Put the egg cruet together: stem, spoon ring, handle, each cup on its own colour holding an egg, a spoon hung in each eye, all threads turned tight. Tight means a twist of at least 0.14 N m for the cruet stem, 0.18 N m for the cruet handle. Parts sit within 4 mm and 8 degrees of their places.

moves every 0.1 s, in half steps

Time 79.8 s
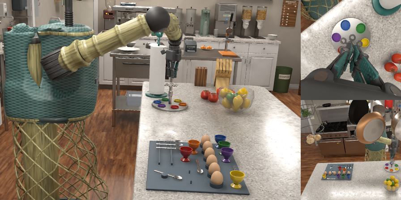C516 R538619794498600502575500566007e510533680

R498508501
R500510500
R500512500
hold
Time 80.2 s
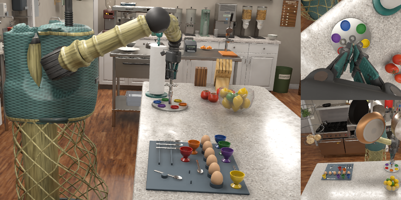C516 R538621794498600502575501566007e510534680

hold
hold
R502502499498542501500e493488504
R502502499498584501500
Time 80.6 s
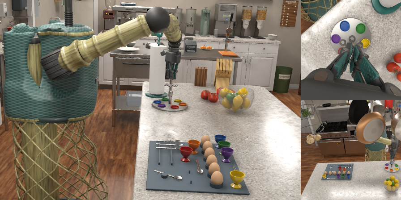C516 R538621794498600502582501557007e510533681

R502502499496600501500e477456520
R502502499497602503500
R501502497497602503500e474452528
R501502497495600504500
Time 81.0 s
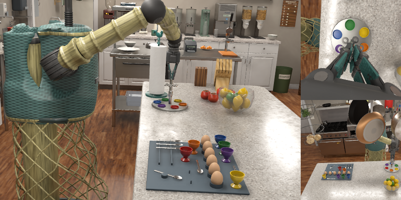C516 R538621794499600503599502486007e504522685

R501502497495602504500e470452536
R501502497495602504500
R501502497496600506500e466456543
R501502497496602508500
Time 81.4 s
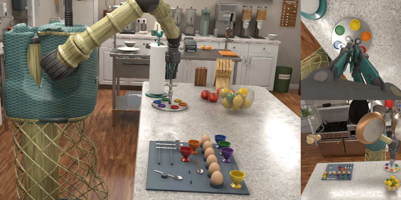C516 R538621794500600503562502421007e497511693

R501502497496602508500e466460548
R501502497496600506500
R501502497498602505500e460464550
R501502497498600505500
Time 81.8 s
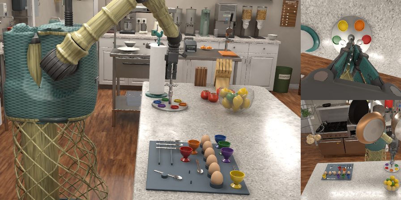C516 R538621794499600502490502401007e487501704

R501502497499600503500
R501502497499600503500e454470558
R502502499497596503500e472484537
R502502499497590503500e493496515
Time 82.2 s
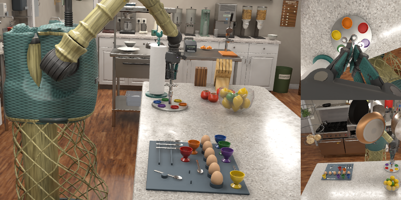C516 R538621794499600502426501433007e479496714

R502502499499588503500e503500501
R502502499498588501500e504502499
R502502499496570501500e507504496
R504502499498536501500
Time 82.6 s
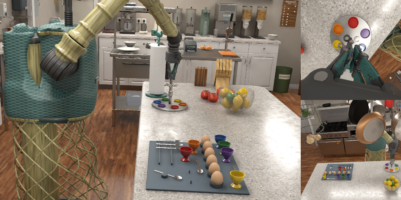C516 R538621794499600503401499488007e479495714

hold
R502502499498500501500
hold
R504502499498500501540
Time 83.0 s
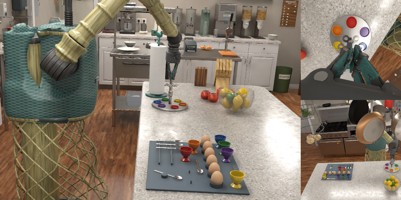C516 R538621794499600503400499493007e479495714

R502502499498500501540
R501502502498498501537
hold
R500498500500500500500
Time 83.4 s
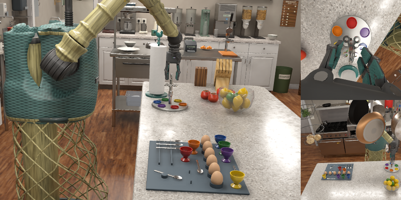C516 R538622794499600502400499492050e479496715

hold
R500500500502482499500
R498500501502442499500e531520460
R498500501502412499500
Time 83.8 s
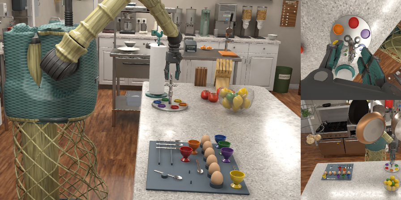C516 R538621794499600502404499474050e482497711

R501500497502402499500e549538441
R500500500501402497500
R499500503503400497500e547546446
R499500503504400499500
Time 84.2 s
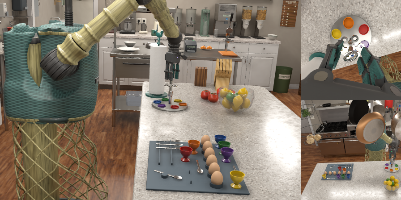C516 R538621794499600502447501415050e492506699

R500500500502400499500e543550452
R500500500501400497500
R499500503501402497500e538550462
R499500503502402499500
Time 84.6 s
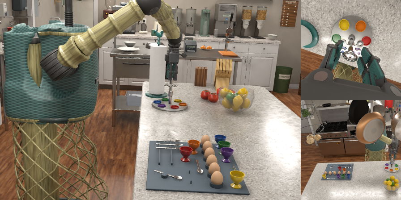C516 R538621794499600502518502402050e501516690

R500502500502400499500e533552467
R500500500504402499500
R498500501504402499500e527548474
R498500501501420497500
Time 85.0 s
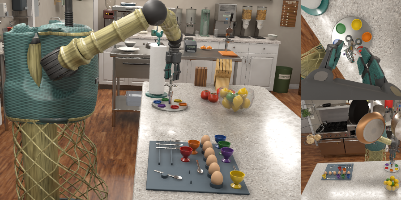C516 R538621794498600502580503441050e507527683

R500500500499460498500e511522490
R498500501500488500500
R498500501
R500500500500502500460
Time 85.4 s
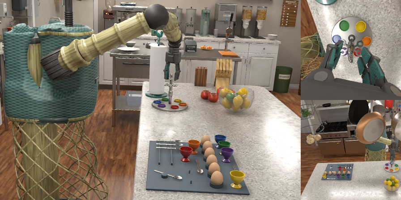C516 R538621794498600502590503457050e509530682

R501500502500502500460
R499500503500500500460
R498500501500500500471
hold
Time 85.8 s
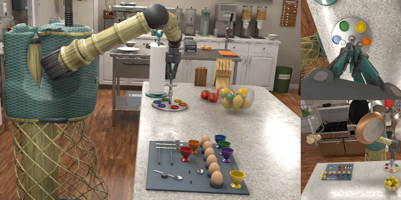C516 R538621794498600502590502456007e509530682

hold
R501500497501520502500
R501500497499558503500
R499500498499588503500e477460520
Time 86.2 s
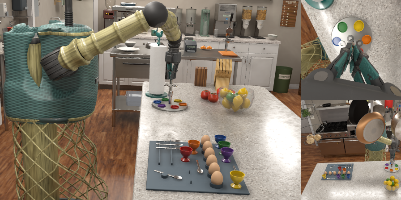C516 R538621794499600502580502439007e507526684

R499500498498600505500
R499500498498602505500e474456528
R499500498498604505500
R499500498498602505500e469456534
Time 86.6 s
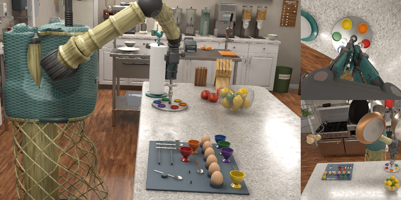C516 R538621794499600502516502401007e500516690

R499500498498602505500
R499500498499602504500e463456540
R500500500499602503500
R500500500497602503500e457458548
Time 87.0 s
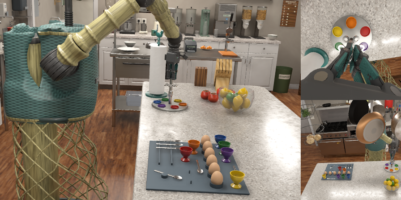C516 R538621794499600502443501418007e492505699

R500500500497602503500
R502500499497602503500e454462556
R502500499496600501500e452466559
R502500499496596501500e457472555
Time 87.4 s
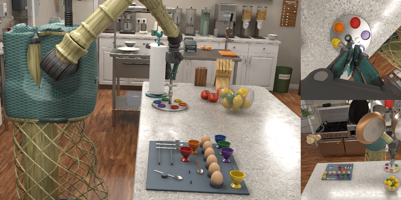C516 R538621794498600503402499480007e482497710

R502500499496594501500e471482539
R503500501494582502500e487494524
R504500501497548503500
R504500501497516503500
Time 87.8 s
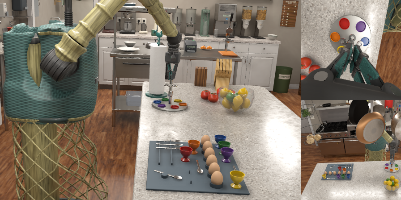C516 R537621794499600503406498533007e478495715

hold
hold
R504500501499498503540
R504500501499498503540
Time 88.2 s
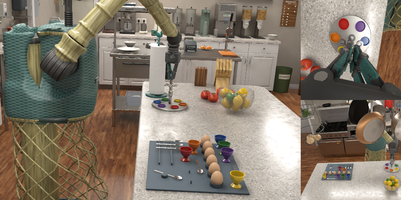C516 R538621794499600503407498536010e477495716

R502500499499498503540
hold
R498498501
hold
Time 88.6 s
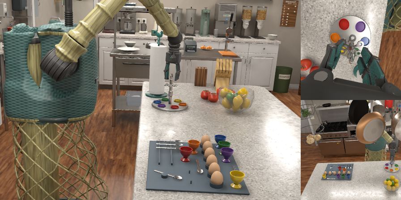C516 R538621794498600502407497536050e478495716

R500500500500490500500
R500500500499450498500e525514468
R498500501501410497500
R502500499504394499500e552538436
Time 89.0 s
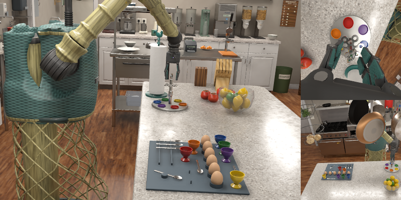C516 R538621794499600502400499501050e483498710

R502500499504392499500e554544435
R498500501501392497500e551546440
R498500501501392497500
R499500503504390499500e546552448
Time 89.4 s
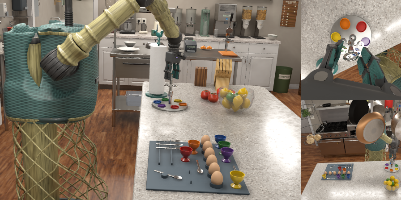C516 R538621794499600502431500428050e494507697

R501500502504390499500e546556450
R500502500502390499500
R500500500501392497500e538554462
R497500503503392497500
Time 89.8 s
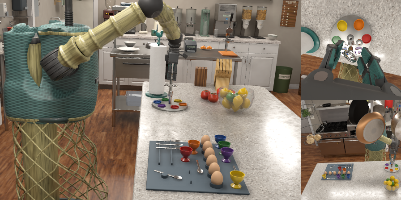C516 R538621794498600502506502400050e503519688

R498500501504392499500e533556467
R500500500502390499500e531556473
R500502500501390497500e528556476
R498502501503392497500
